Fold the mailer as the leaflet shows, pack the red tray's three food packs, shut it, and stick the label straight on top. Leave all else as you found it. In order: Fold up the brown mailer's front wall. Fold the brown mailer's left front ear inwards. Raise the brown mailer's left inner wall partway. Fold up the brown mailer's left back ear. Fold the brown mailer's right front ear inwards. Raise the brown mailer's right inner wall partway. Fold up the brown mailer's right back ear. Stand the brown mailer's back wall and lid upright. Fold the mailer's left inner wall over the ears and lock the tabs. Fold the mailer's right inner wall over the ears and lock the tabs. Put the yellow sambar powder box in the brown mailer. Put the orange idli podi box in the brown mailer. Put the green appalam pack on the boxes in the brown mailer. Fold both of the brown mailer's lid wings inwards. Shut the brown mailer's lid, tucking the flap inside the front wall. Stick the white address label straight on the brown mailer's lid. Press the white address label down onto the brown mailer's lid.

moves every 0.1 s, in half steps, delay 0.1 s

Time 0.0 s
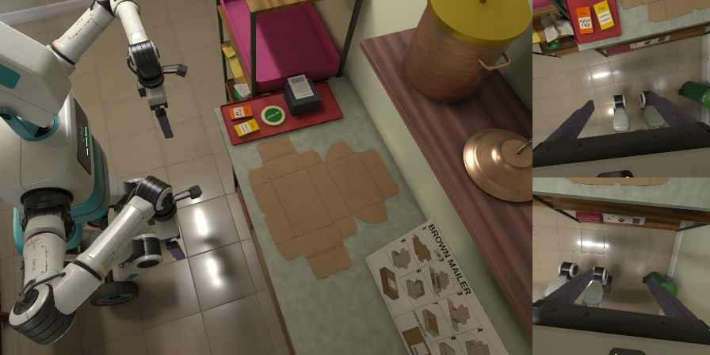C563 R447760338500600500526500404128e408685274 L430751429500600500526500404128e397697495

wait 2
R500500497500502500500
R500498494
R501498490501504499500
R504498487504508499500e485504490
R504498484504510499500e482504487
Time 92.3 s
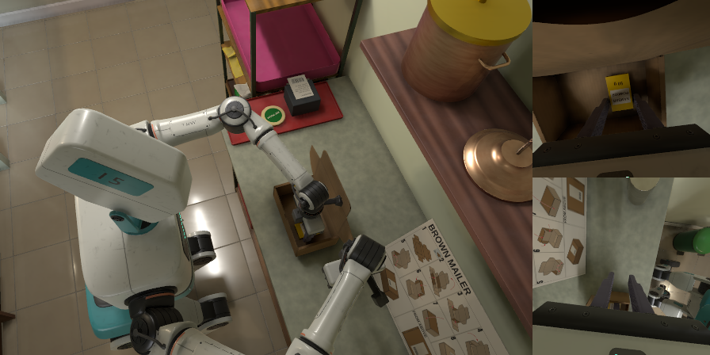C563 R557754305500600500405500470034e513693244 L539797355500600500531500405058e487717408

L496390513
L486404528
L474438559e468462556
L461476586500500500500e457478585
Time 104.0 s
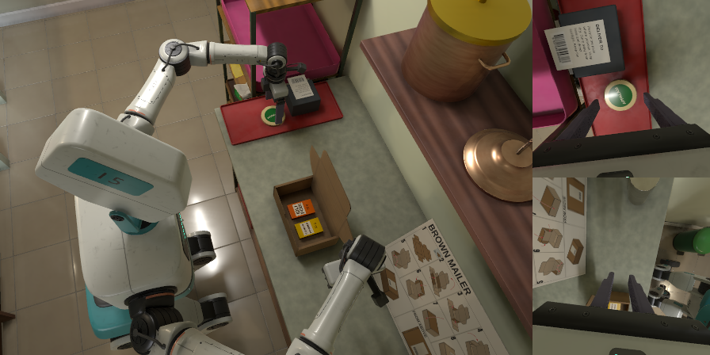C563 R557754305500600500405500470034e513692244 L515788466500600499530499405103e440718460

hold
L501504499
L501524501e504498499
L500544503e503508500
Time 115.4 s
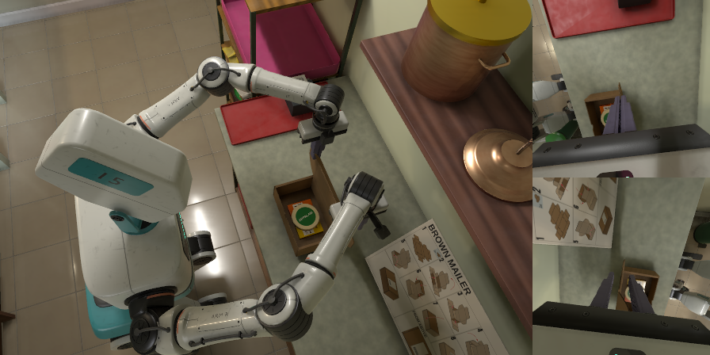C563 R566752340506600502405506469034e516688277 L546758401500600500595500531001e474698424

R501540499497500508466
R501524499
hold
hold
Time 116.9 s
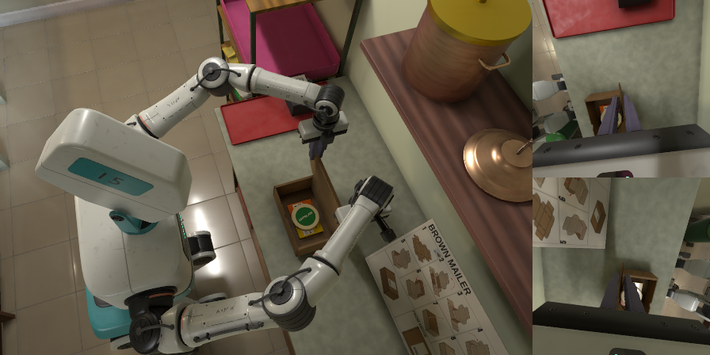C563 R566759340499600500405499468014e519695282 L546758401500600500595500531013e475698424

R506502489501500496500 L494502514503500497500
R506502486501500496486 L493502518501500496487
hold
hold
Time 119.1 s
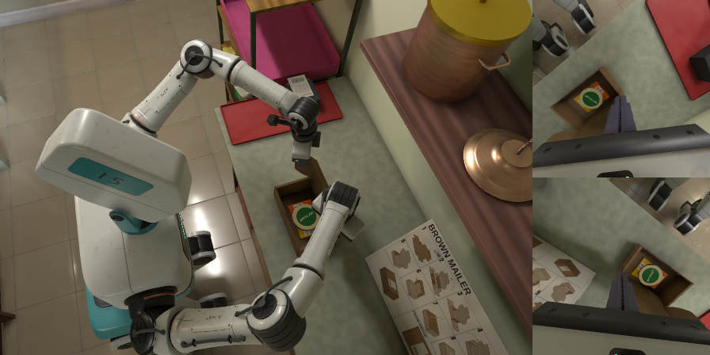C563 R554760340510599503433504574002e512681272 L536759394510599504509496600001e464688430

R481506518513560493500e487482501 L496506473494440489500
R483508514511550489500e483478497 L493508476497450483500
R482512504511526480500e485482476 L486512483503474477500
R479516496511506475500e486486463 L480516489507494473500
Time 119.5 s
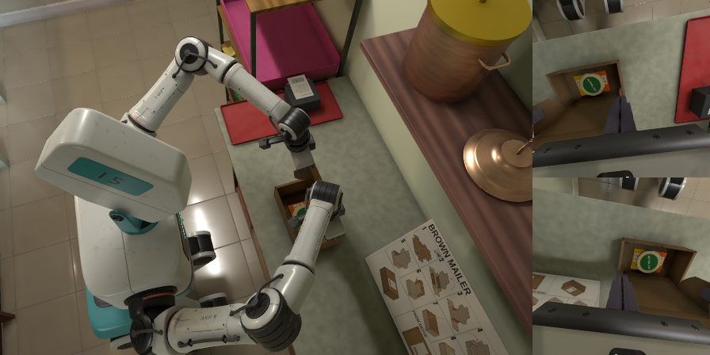C563 R550761343518598506470500596002e509678272 L535761390518598507466500594001e462683428

R477518494509500472500e488490465 L477518491509500472500
R477520494509500472500e490494473 L479520493510502473500
R480522494509498472500e494498480 L482522493510502473500
R483522494509496472500e502502487 L483522494510502473500
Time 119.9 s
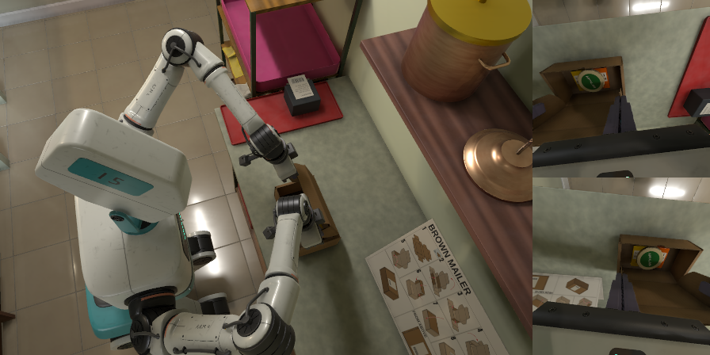C563 R546765342539591513473498596002e506675265 L530764388539591514464501593001e455677429

R484524493506492472500e509510494 L483524497514506475500e501494493
R489520494503492477515e511512497 L486520497513508482500e510508501
R493510499500496489500e508510500 L493512499506506492500
Re504504501
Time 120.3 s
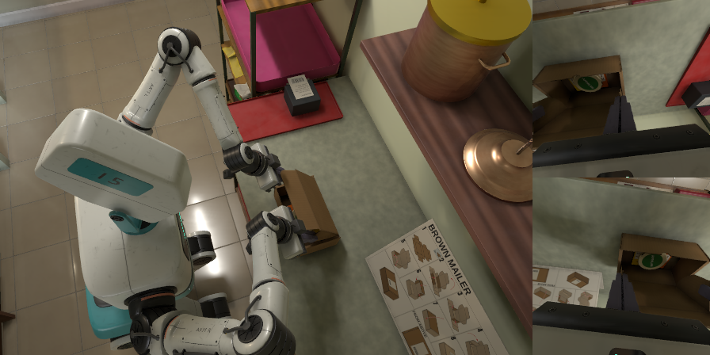C563 R543769340555581519469499595002e507676263 L527769387555581519467500594001e454675428

hold
hold
hold
hold
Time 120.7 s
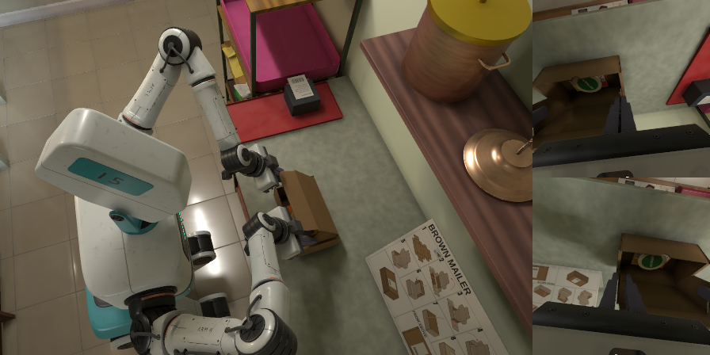C563 R542770340557580520468500595017e507677263 L527769387557580520468499595001e454676428

R480480489
R462458476
R473454456500498500500
R493462442497496500500
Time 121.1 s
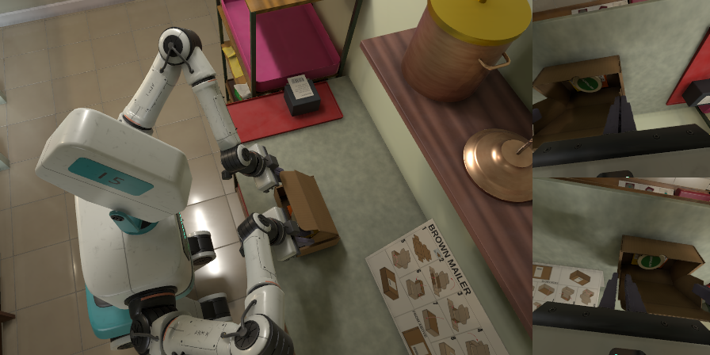C563 R538765338557580520468500595017e505674260 L527769387557580520468499595001e454676428

R503456449490484501500e479514419
R502444467479470501500e485518431
R503436480473462501500e483510452
R504434490473460501540e480500472
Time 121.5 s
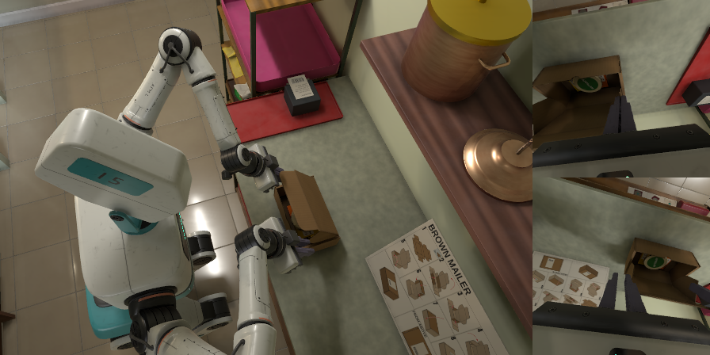C563 R537755328555581521457506590017e500676243 L527769387557580520468499595001e454676428

R508436506475460503540e489492497
R508442523473460501540
R504456544475460500540
R497472557475460500540
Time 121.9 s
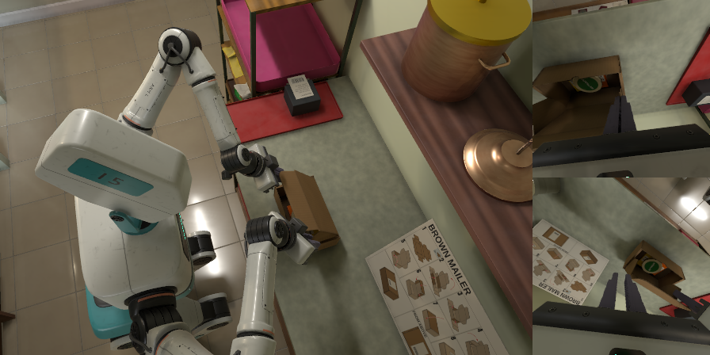C563 R539741329547586519432521570025e498675241 L527769387557580520468499595001e454676428

R491488562475460500540
R485498565475460500538
R483504559476460501500
R484508549479462501500
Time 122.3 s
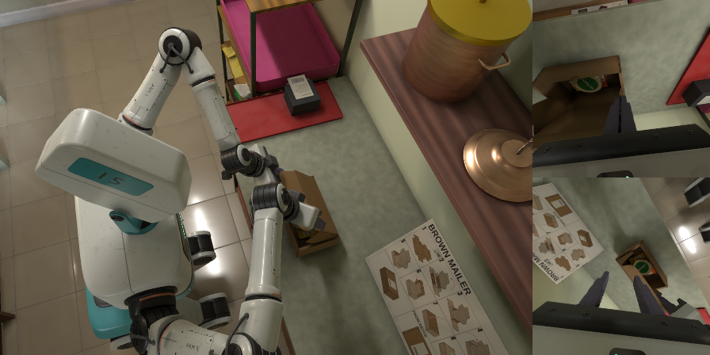C563 R537737342542590516415532542067e502672256 L527769387557580520468499595001e454676428

R488506537486476500500e504494544
R491504525
R496502513
hold
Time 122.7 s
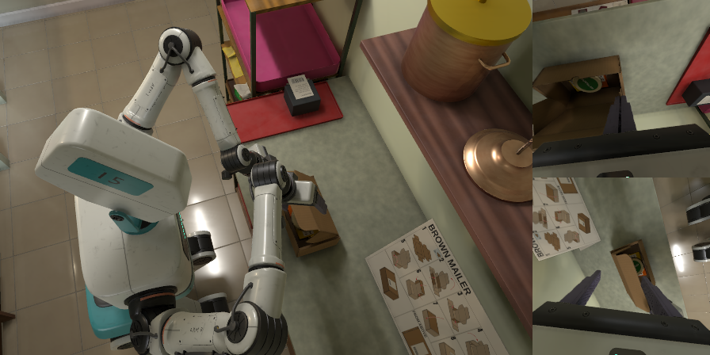C563 R534739350538592513409535521095e503671267 L527769387557580520468499595001e455676428

hold
R500498500
hold
hold
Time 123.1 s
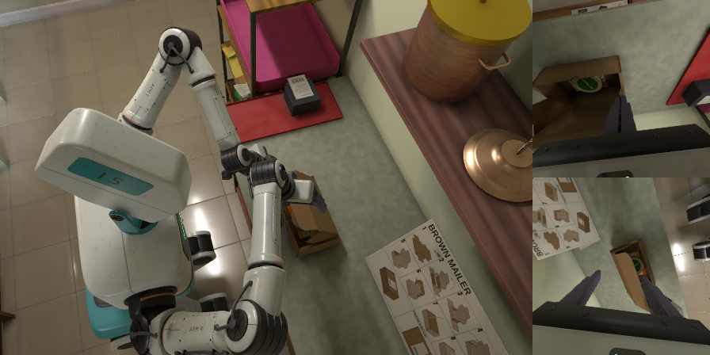C563 R534739351538591513409535522095e503671267 L527769387557580520468499595001e454676428

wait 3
R511516503
R521532507
R518532507
R513520504
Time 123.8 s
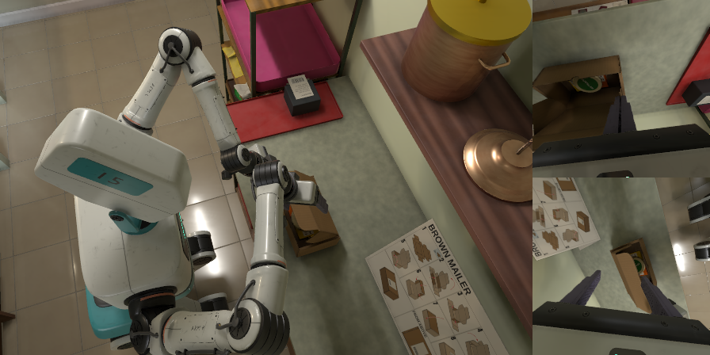C563 R536742351538591513409535522095e505673268 L527769387557580520468499595001e454676428

R507514501
R504516501 L500502497500500500515
hold
R506512503
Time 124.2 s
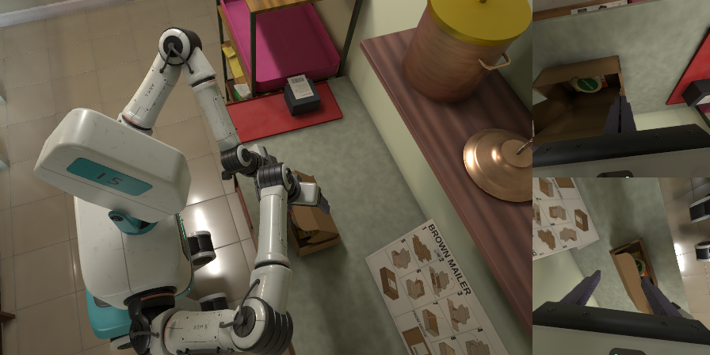C563 R537744352538592513409534521095e506674268 L527769387557579520468499595001e455676428

L501498501
hold
hold
L497498500
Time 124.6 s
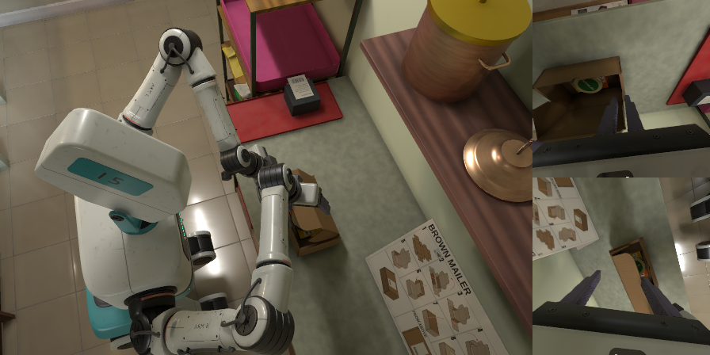C563 R537746352538592513409535522094e506674269 L527769387557580520468499595016e455676428

L476498490
L453498487
L449488511
L463474542499500501500
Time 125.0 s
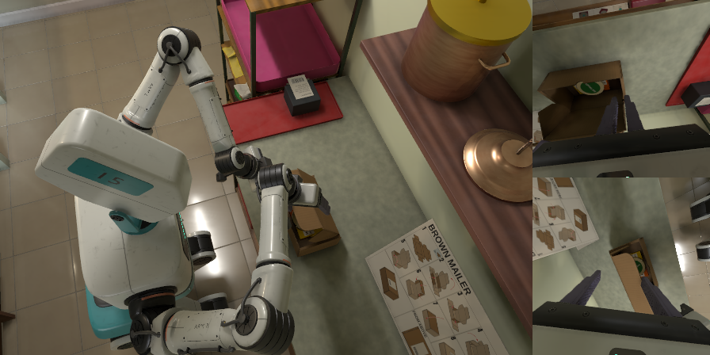C563 R537746352538591513409535522095e506674269 L522769385557580520468499595016e453675428

L498468561486504506500e424540594
L535468567474508508500e426570607
L559482565469508508500e450584589
L569500556467510507484e478584563
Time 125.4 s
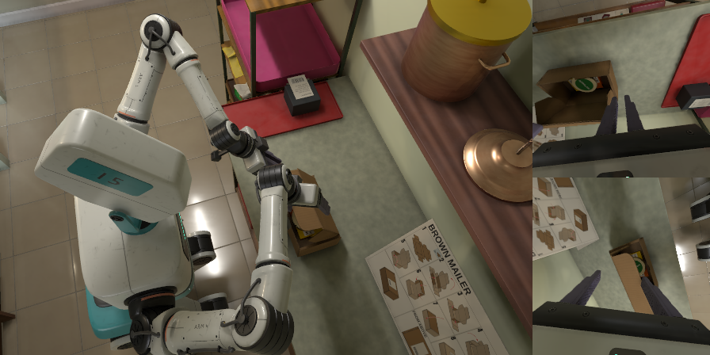C563 R537746352538591513409535522094e506674269 L520763396555583510471508595016e439682445

L573522543467510507500
L575538533469510508500
L576548526469510508500
L576550523469510505500
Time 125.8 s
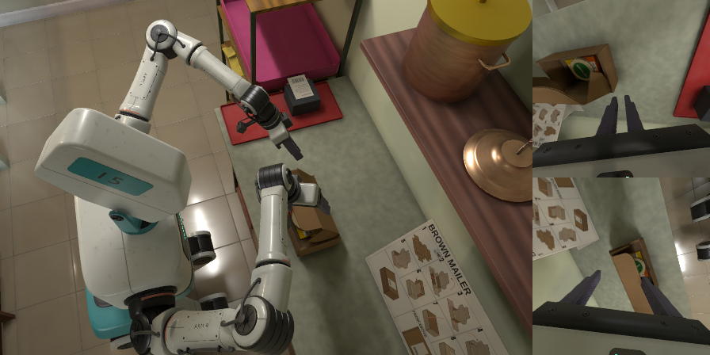C563 R537746352538591513409535522095e506674269 L534765406550586488476527593016e439698454

L575550510469510505500
L572548493469510505500
L561542462469510505500
R500502500501500499500 L547532434469510505500
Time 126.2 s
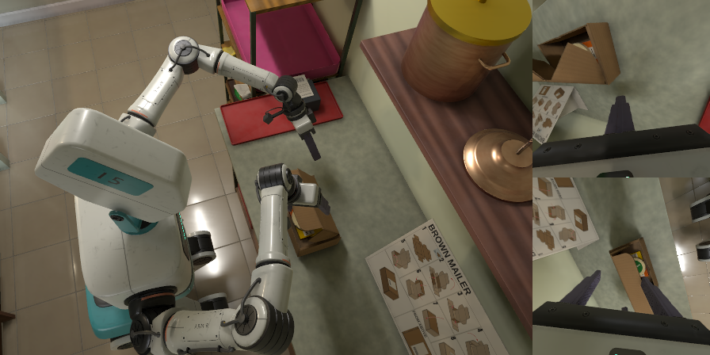C563 R537746352538591513409535522095e506674269 L552777409543582461480550584000e451712453

R499498499504500490500 L536524414467510507500
R496496499506500480500 L528520411470508507500
R496494499507500476500 L522518411479506504500
R496494499509500477500 L516518411490502501500
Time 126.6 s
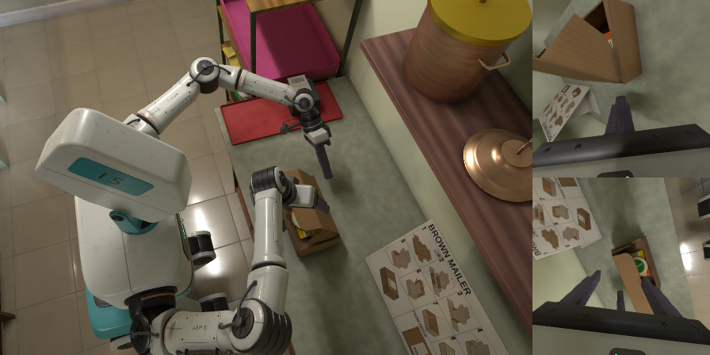C563 R537745352545588516412541523094e504673267 L560783393535572440482568571000e464724446

R494494497507500479500e475478494 L503520410497500500500
R494496497506500480500 L491518416
R492516497503500486500 L490510450499500499500
R492538497 L496504484
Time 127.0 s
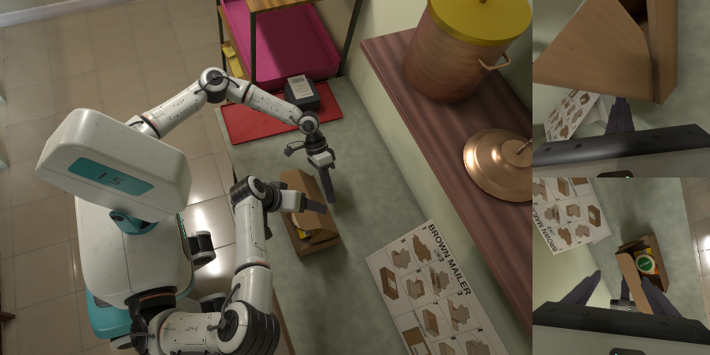C563 R536744352559578521420554526094e499668266 L561787374533569436483571568000e469726441

R496552499 Le500494500
R501558501
R508560503
R516558504499500504500
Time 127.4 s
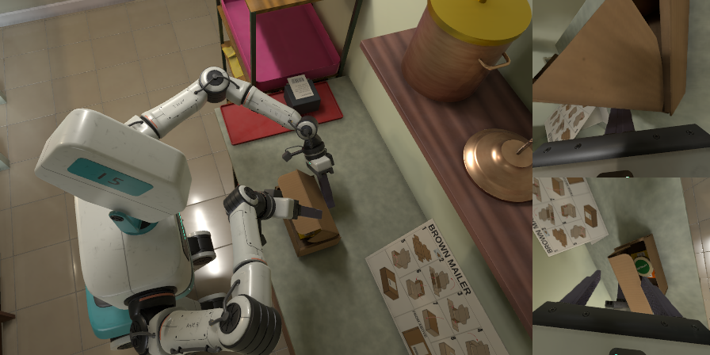C563 R534753351561577521421556526094e501670269 L561787372534569436483571568000e469725441

R520552506493502521500
R524544507484502538500
R524536507481500549500
R520530506481500555500
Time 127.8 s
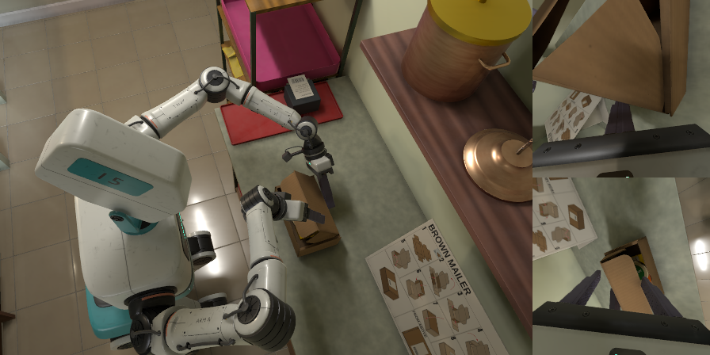C563 R538764352548586516413544523095e508677272 L561787372534569436483571568000e469725441

R514524503483500556500
R508520503483500551500
R504512501488500531500
R501510501496500513500
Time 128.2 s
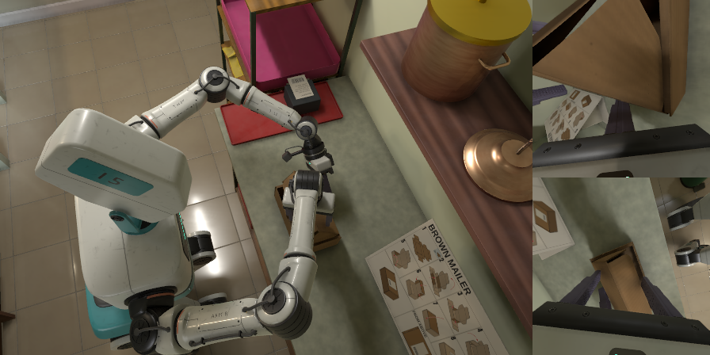C563 R541769353510599503402509520095e517690279 L561787372534569436483571568000e469725441

hold
hold
R497518497506500486500
R496528496510500473500e489474469
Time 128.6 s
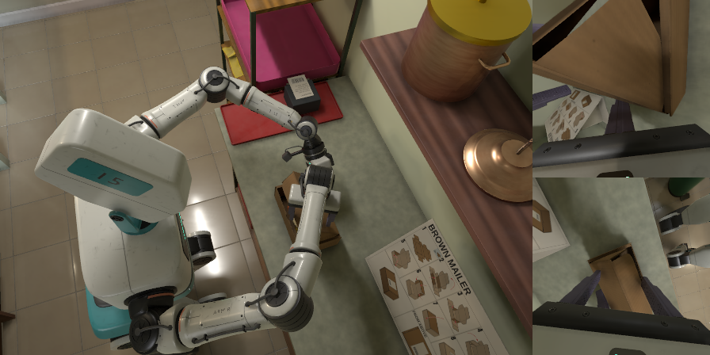C563 R541769353505600501402504519095e517691281 L561787372534569436483571568000e469725441

R494530494512500469500e485468473
R494528494512500469500
R494524494512500472500
R496520496507500479500
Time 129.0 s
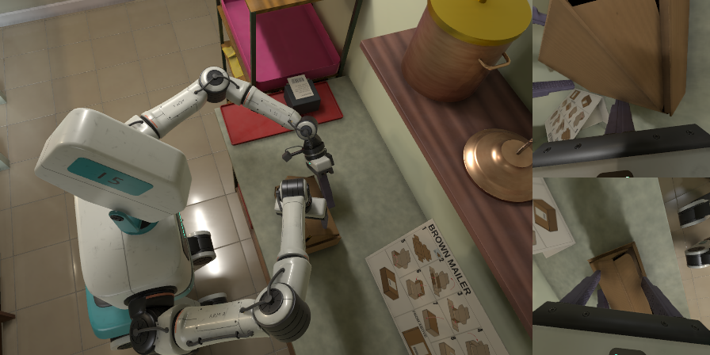C563 R539775353526596509405524520095e515685276 L561787372534569436483572568000e469725441

R493514496499500499500
R492512494493502518500 L501498504
R490516493487502535500 L503488528
R487520493483502545500 L501474558
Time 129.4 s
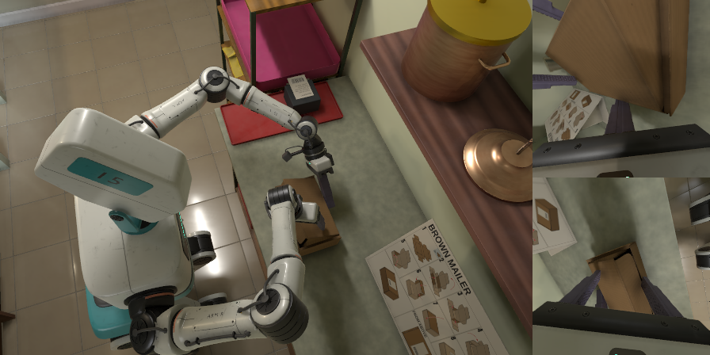C563 R538777352529595510406527520095e514685276 L561787372534569436483571568000e469725441

R492522494486502545500 L494470568
R496516496493500527500 L491482540
hold
hold
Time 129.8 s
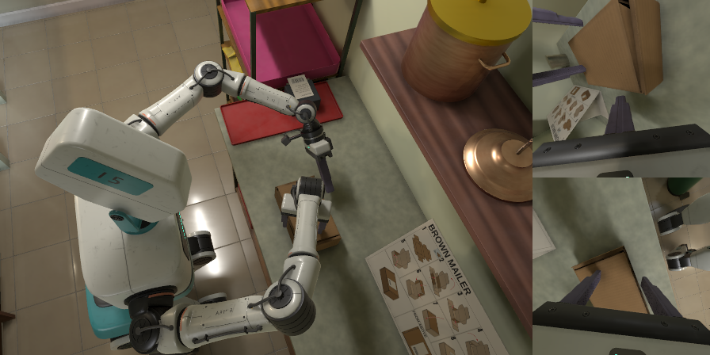C563 R537780351503600501402503519095e519694280 L560782383534569436483572568000e465724445

hold
R500500500500500500500 L500500500
hold
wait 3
R499504501496500516500 L493490527
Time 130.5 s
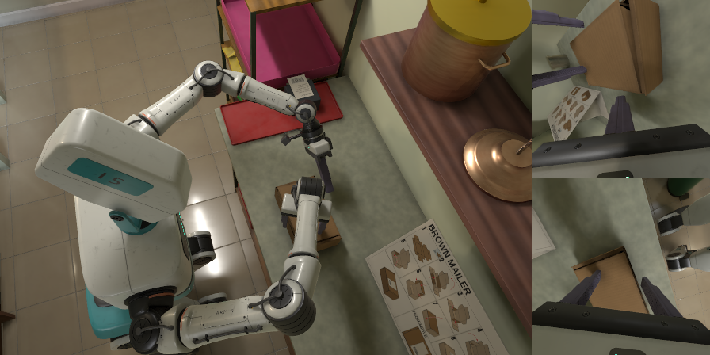C563 R537780351503600501402503518095e519694280 L560782383534569436483571568000e465724445

R497508500491500528500 L485480554500498503500
R497514500493500527500 L480472576504496504500
R497516500496500518500 L475470586511494506500
L478476595521490507500
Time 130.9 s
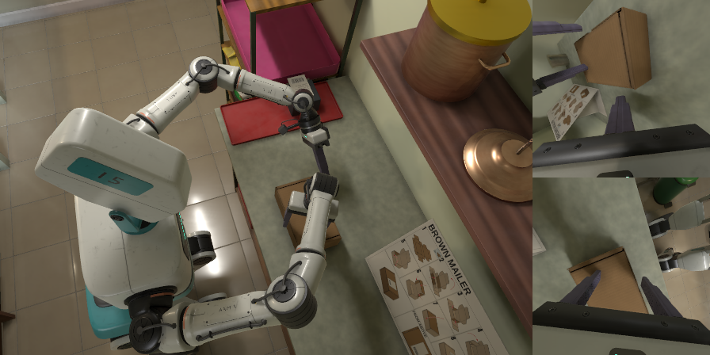C563 R536780351491600497402492519095e521699284 L558779391534569436481571568000e461722448

R497516500497500506500 L482490599527488510540
L487496600530486510540
R496512499 L488498602530486510540
R496496496500498506500 L488500602530486510540e490466499
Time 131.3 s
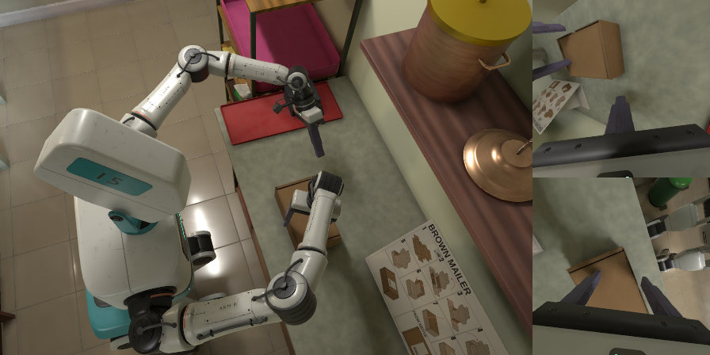C563 R536781351487599495403488520094e521700285 L553775411534580451472558576000e455715451

R494478489 L488500602531484509540e492466497
R493460467 L487496600530484507540e490472499
R493452450501498501500 L485496602528484506540
R493464433503486497500 L485498602530484504536
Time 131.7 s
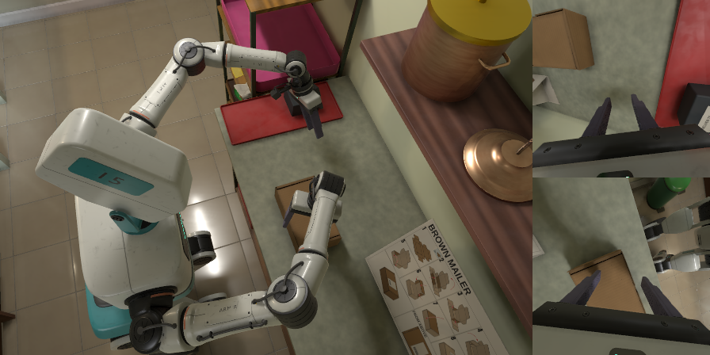C563 R536776348485599495403486519095e520698282 L550774436532592477458536584055e453708451

R492478426503474494500 L487498600532484504500
R491482422504468493500 L487498600531484503500
R492484421504466493500 L487498600530484502500
R492484421506466492500e478492412 L484502600530484502500
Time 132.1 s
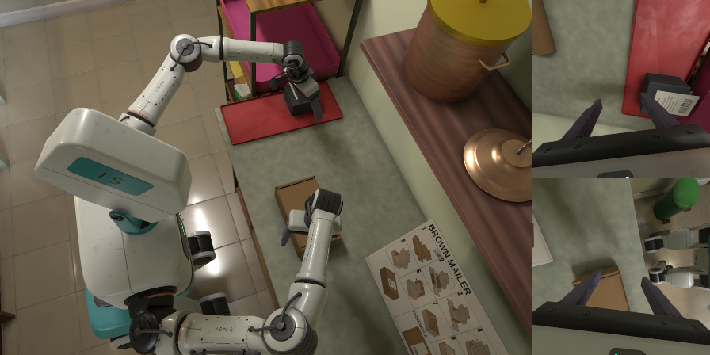C563 R534770333490599496401490502095e519693264 L546774458531595502447515584091e451705451

R492484424506464492500e474496414 L482502599530484502500
R493486431504464493500e472504421 L481504600518490502500e494516508
R495488441504468493500 L481508597504492499500e494526511
R495490455501480496500 L485512585493474493500
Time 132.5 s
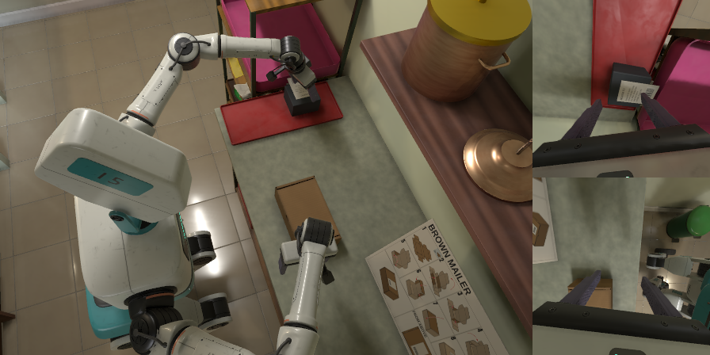C563 R532767316498600499403498475095e513693245 L543774480528593523439499579091e450706452

R496492467 L495506566486454489500
R499498484 L501506547485448487500
L503508534486452489500
R500500500 L503504517493472493500
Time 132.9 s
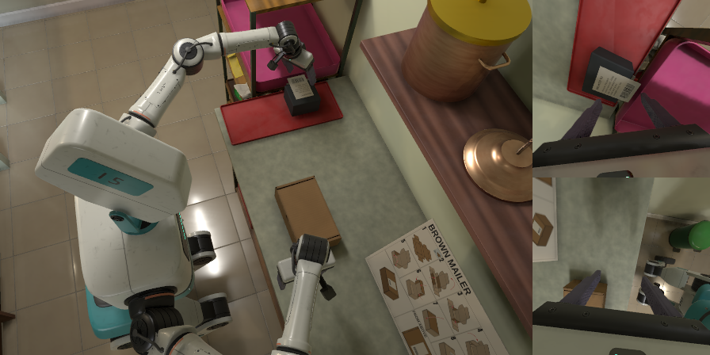C563 R532765309500600500406500467095e510694237 L541775495528593522422509563091e452710452

L501500504
hold
hold
L485506487497484494500
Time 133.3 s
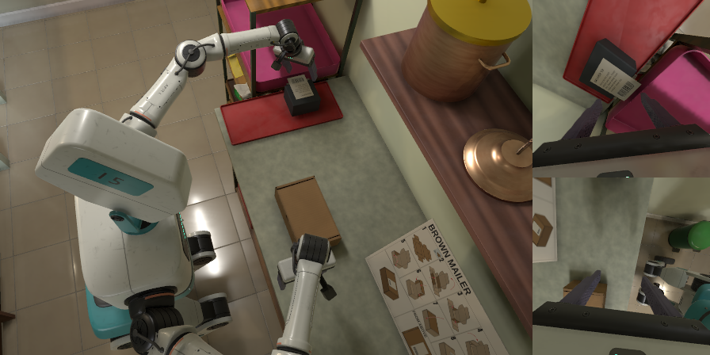C563 R532765309500600500406500467095e510694237 L541776498528593523413515548091e453711452

L472512474493472490500
L479520479494480491500
L496528493497494497500
L504528499
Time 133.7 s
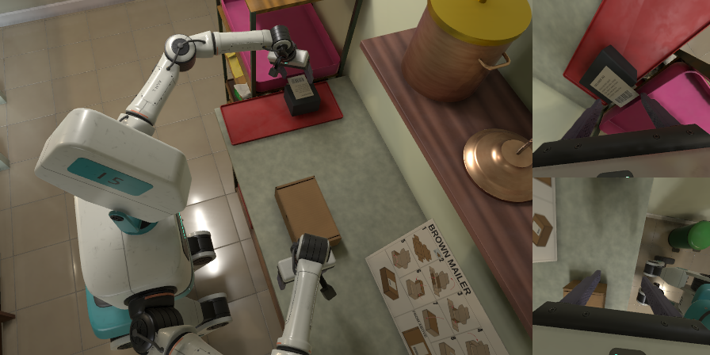C563 R532765309500600500406500467095e510694237 L537778494530592524409521535091e445709456

L506520500
L507508499
L506502497
L506492497
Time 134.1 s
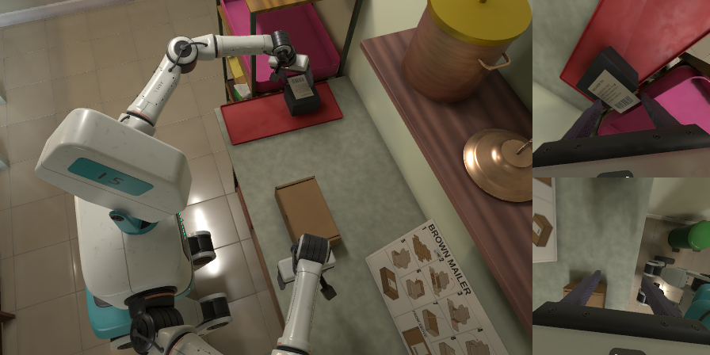C563 R532765309500600500406500467095e510694237 L538783494530592524409521535091e447711455

L504486496
L506482494
L506480492
L506478489
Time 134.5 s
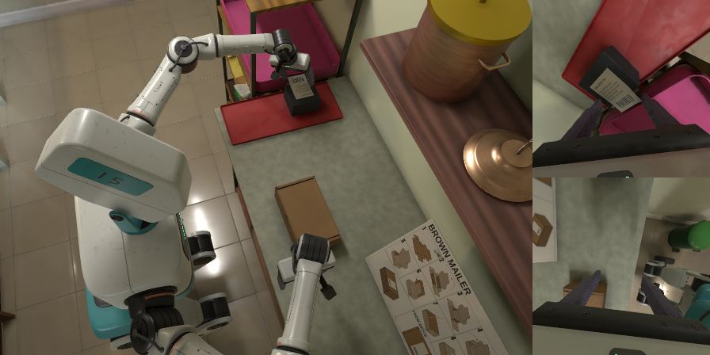C563 R532765309500600500406500467095e510694237 L538781494530592524409520535091e447711455

L507478487
L504486493
hold
hold
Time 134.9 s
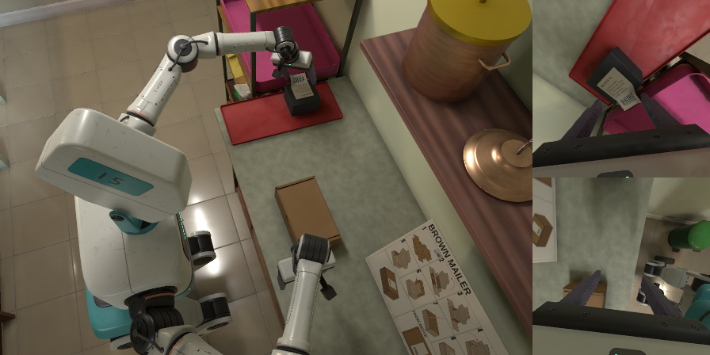C563 R532765309500600500406500467095e510694237 L540776492530592524409520535091e448709454

hold
hold
L503500511
L507500521
L513502524
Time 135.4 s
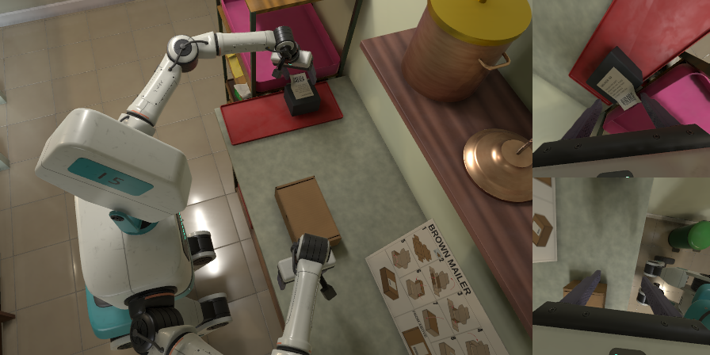C563 R532765309500600500406500467095e510694237 L540776493530592524409521535091e448709454

L515500521
L521500516
L525498511
L523496503
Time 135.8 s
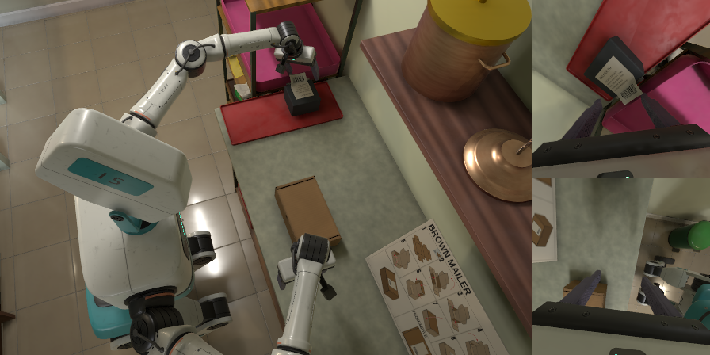C563 R532765309500600500406500467095e510694237 L543777497530593523409521535091e454712451

L513492496
L504492496
hold
hold
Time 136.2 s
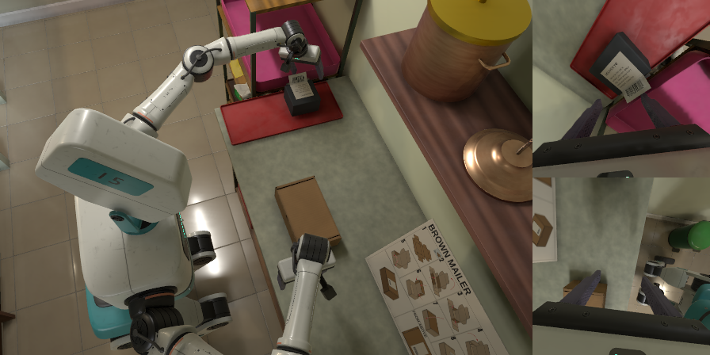C563 R532765309500600500406500467095e510694237 L546775497530592524409520535091e458713449

L492504486508530511483
L483506472515562524467
L480506472518574530500
L480508477517578528460
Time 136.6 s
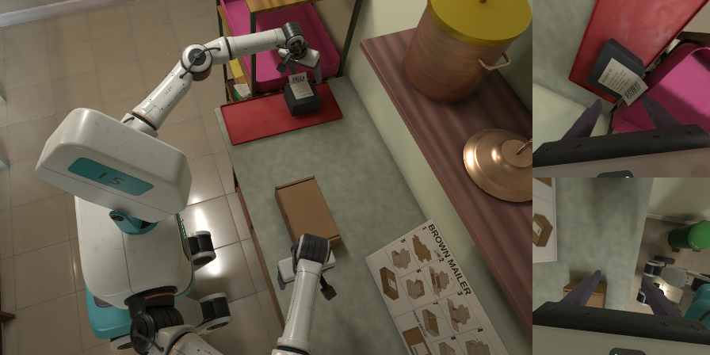C563 R532765309500600500406500467095e510694237 L545776494527594523418510556091e457712449

L483508486514580528460
L483506497513574527463
L487504504507546518500
L491500511503516509474
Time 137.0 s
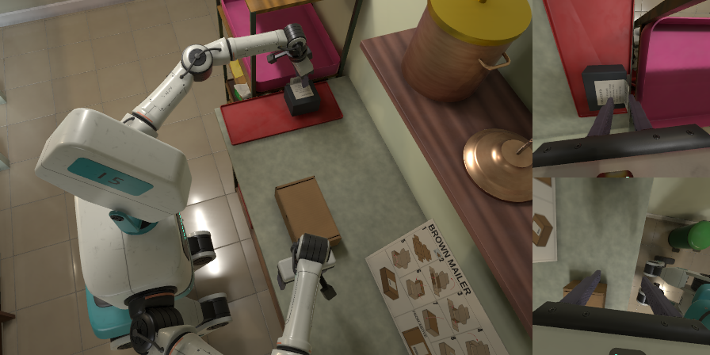C563 R532765309500600500406500467095e510694237 L541777491519596520462488592026e458712448

hold
hold
L500500500
hold
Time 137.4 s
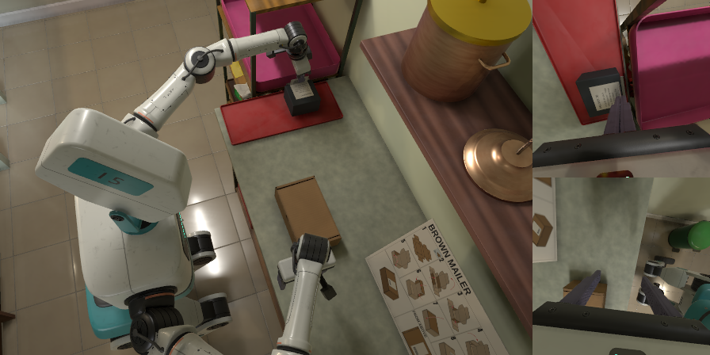C563 R532765309500600500406500467095e510694237 L540777493517596520469486594000e460713448

hold
L501492496
L501480490
L503468483
L503458480
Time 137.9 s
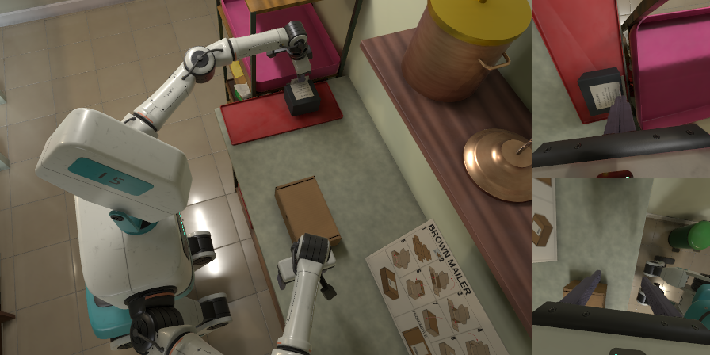C563 R532765309500600500406500467095e510694237 L540776491517596520469486594000e460712447

L504452473
L506448469
L507448465e503466486
L507450462
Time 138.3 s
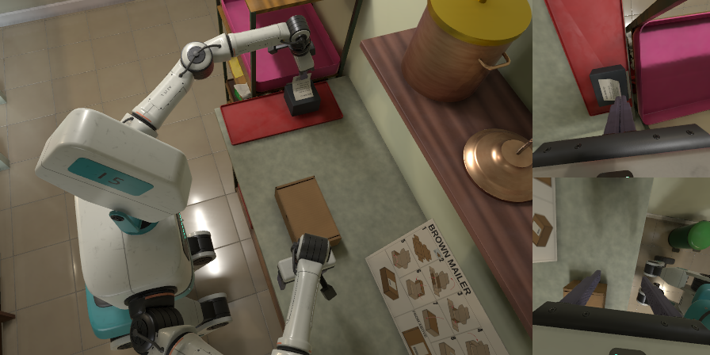C563 R532765309500600500406500467095e510694237 L541765486517596520469486594000e459707446

L507458465
L507472473
L504486484499500501500
hold
